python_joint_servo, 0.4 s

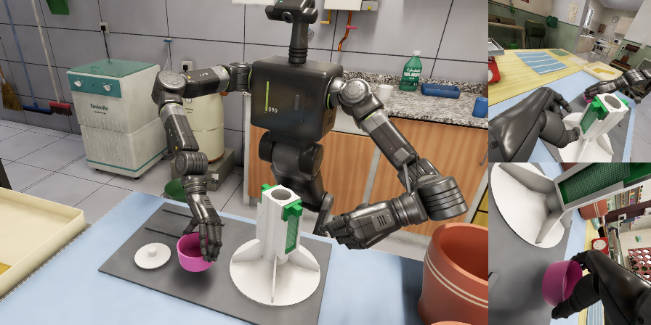R joints 94 14 -119 77 80 -19 -19, 592 32 99, 51 -6 -86, 10 99 -1, 95, tips 16 -8 124, 21 103 125, 4 102 126, -13 99 122, -28 99 105. L joints 40 51 -8 77 103 -86 4, 490 336 247, -23 -73 -64, -95 32 -2, 20, tips 15 -23 124, 15 -72 125, 6 -43 74, -10 -40 66, -22 -40 59. Torso joints 367. Camera 1085 477 712, -74 -47 -48, -54 84 2
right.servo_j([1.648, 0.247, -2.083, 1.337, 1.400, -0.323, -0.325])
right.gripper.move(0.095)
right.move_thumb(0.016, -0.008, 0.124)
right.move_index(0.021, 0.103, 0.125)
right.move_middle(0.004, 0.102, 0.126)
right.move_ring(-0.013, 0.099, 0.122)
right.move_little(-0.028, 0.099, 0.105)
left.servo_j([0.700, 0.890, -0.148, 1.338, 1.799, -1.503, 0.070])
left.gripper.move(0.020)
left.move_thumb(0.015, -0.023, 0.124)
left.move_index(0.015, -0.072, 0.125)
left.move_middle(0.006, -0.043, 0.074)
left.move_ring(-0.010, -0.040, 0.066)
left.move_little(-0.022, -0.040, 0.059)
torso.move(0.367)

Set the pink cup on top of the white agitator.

right.servo_j([1.691, 0.257, -2.055, 1.373, 1.458, -0.365, -0.370])
right.gripper.move(0.080)
right.move_thumb(0.013, 0.018, 0.127)
right.move_index(0.020, 0.089, 0.128)
right.move_middle(0.004, 0.090, 0.126)
right.move_ring(-0.012, 0.093, 0.123)
right.move_little(-0.028, 0.100, 0.105)
left.servo_j([0.701, 0.889, -0.149, 1.336, 1.798, -1.503, 0.069])
left.move_thumb(0.016, -0.023, 0.124)
left.move_little(-0.021, -0.039, 0.059)
